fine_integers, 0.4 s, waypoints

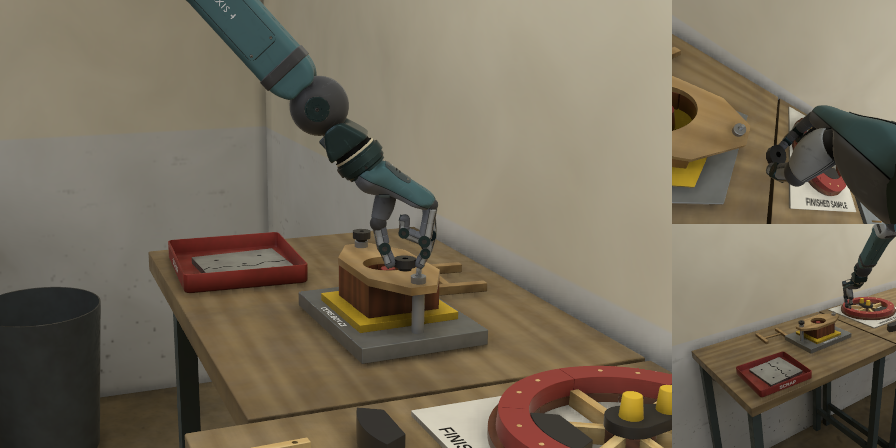R 594 -451 1006, 0 0 -100, 75 -66 0, 14, tips 15 26 124, 15 65 126, 7 45 63. Base. Camera -231 -1350 1361, 60 76 -24, 79 -62 0
59441,-45093,100611,28582,12948,2,1376,1532,2621,12425,1538,6515,12561,676,4478,6274,0,0,0

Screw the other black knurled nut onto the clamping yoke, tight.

64926,-41701,100393,28055,14106,-43,0,1624,3644,12117,1700,5441,12246,676,4490,6279,-6,0,-1
